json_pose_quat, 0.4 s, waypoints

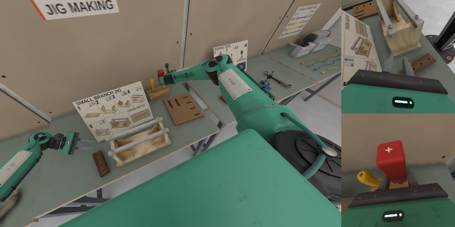R 908 -322 165, 82 9 -57, 9 -100 -2, 42. L 560 254 127, -19 -78 -59, -87 41 -27, 26. Base. Camera 127 -33 765, 55 -27 -79, -43 -90 0
{"right": {"position": [0.908, -0.322, 0.165], "rotation": [0.031, -0.885, -0.035, -0.464], "gripper": 0.042}, "left": {"position": [0.560, 0.254, 0.127], "rotation": [0.302, 0.424, -0.785, 0.337], "gripper": 0.026}, "base": [0.000, 0.000, 0.000]}

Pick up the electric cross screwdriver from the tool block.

{"right": {"position": [0.871, -0.309, 0.230], "rotation": [0.037, -0.882, -0.056, -0.466], "gripper": 0.032}, "left": {"position": [0.559, 0.255, 0.127], "rotation": [0.301, 0.424, -0.785, 0.337]}}
